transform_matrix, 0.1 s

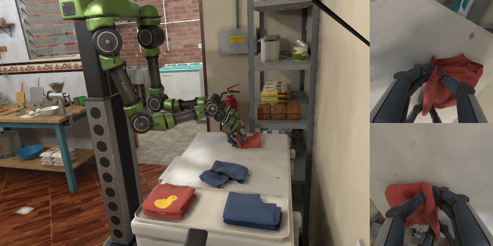R 571 66 22, 25 19 -95, -96 -11 -27, 5, tips 0 -16 146, 12 7 147, -12 5 148. L 553 181 20, 29 -6 -96, 94 22 27, 3, tips 0 13 146, 12 -7 147, -12 -6 148. Base. Camera 790 -1316 598, -32 90 -30, 95 31 -9
right matrix: 0.153 -0.956 0.250 0.571 -0.976 -0.105 0.193 0.066 -0.158 -0.273 -0.949 0.022; gripper: 0.005; thumb: 0.000 -0.016 0.146; index: 0.012 0.007 0.147; middle: -0.012 0.005 0.148
left matrix: -0.192 0.937 0.290 0.553 0.974 0.218 -0.060 0.181 -0.120 0.271 -0.955 0.020; gripper: 0.003; thumb: 0.000 0.013 0.146; index: 0.012 -0.007 0.147; middle: -0.012 -0.006 0.148
base: 0.000 0.000 0.000

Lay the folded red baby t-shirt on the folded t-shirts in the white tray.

right matrix: 0.151 -0.957 0.248 0.572 -0.976 -0.104 0.192 0.066 -0.157 -0.271 -0.949 0.024; gripper: 0.000; thumb: 0.000 -0.001 0.140; index: 0.012 -0.004 0.142; middle: -0.012 -0.006 0.143
left matrix: -0.193 0.938 0.289 0.554 0.974 0.219 -0.060 0.182 -0.119 0.270 -0.955 0.023; gripper: 0.000; thumb: 0.000 -0.001 0.140; index: 0.012 0.004 0.142; middle: -0.012 0.005 0.143
